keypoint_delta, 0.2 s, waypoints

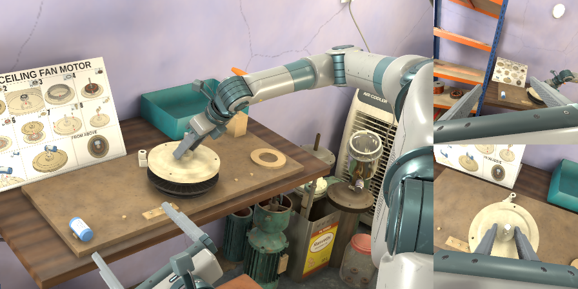R -8 797 1390, -42 85 33, 61 0 79, 45. L -74 613 774, -54 8 84, 74 -43 51, 128. Base. Camera 920, 5 48 87, 100 -10 0

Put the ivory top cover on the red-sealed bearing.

R500500500488501485511501515 L500500500501500500500500500
